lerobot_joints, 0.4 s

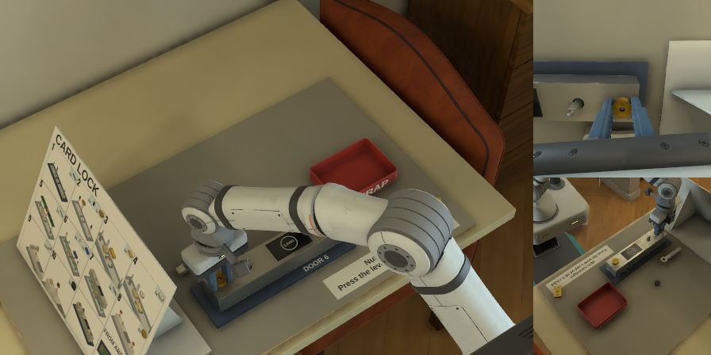R joints -35 31 90 0 60 -158, 532 326 871, -1 -1 -100, -22 98 -1, 23. Torso joints 353. Camera -289 591 2261, 56 -25 -79, -45 -89 -3
{"j1.pos": -34.8, "j2.pos": 30.7, "j3.pos": 89.5, "j4.pos": -0.2, "j5.pos": 60.3, "j6.pos": -157.7, "grip.pos": 21, "t1.pos": 353.3}

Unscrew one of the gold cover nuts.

{"j1.pos": -34.7, "j2.pos": 30.8, "j3.pos": 89.5, "j4.pos": 0.0, "j5.pos": 60.3, "j6.pos": -148.4, "grip.pos": 30, "t1.pos": 353.3}
